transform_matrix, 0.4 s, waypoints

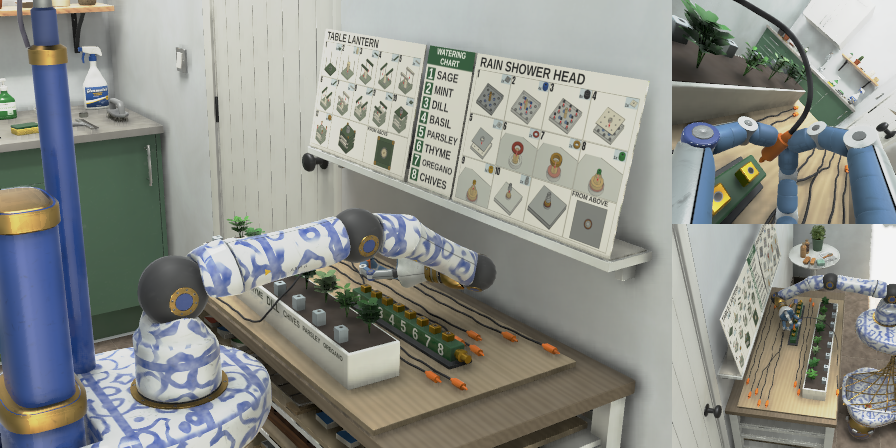R 567 209 969, -50 86 -7, 85 50 16, 7, tips 0 -15 133, 7 8 131, -6 8 130. Base. Camera -409 -1239 1623, 50 81 -31, 85 -53 0
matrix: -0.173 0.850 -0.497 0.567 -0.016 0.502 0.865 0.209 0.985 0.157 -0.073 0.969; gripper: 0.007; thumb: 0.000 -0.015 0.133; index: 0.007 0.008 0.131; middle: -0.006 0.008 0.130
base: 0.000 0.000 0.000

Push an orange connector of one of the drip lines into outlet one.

matrix: -0.184 0.849 -0.496 0.567 -0.050 0.496 0.867 0.211 0.982 0.184 -0.049 0.948; gripper: 0.000; thumb: 0.000 -0.001 0.125; index: -0.004 -0.002 0.121; middle: 0.003 -0.002 0.121
